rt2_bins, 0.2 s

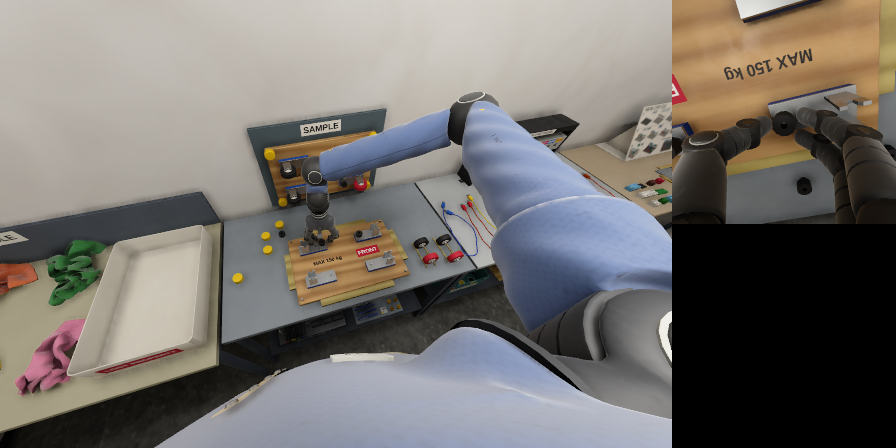R 657 -75 68, 1 0 -100, 24 97 0, 28, tips 0 -26 176, 15 24 178, -15 25 178. Camera 131 -21 866, 60 -13 -79, -22 -98 0

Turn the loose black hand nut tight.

0 128 128 129 127 129 204 208 128 128 128 128 128 128 128 128 128
